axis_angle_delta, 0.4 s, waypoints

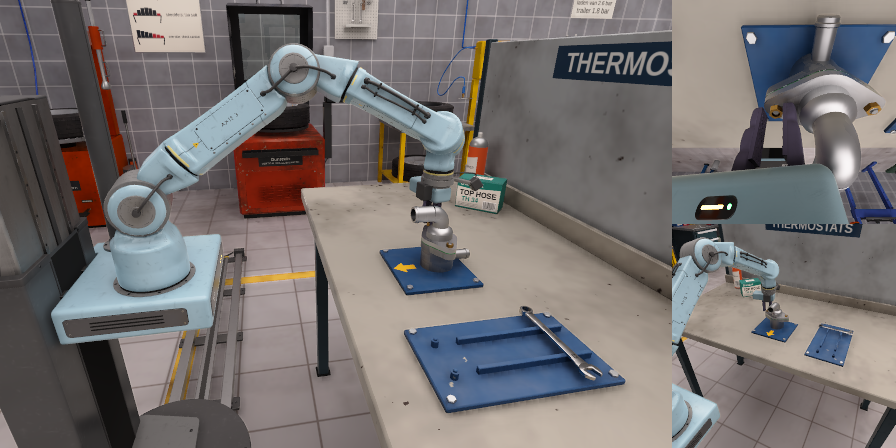R 682 -49 98, -1 0 -100, 21 -98 0, 20. Base. Camera 312 -816 440, 17 90 -39, 98 -19 0

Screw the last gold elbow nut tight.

position: 0.6 0.5 0.0; rotation: 0.01 -0.01 1.00 55.1
base: 0.0 0.0 0.0
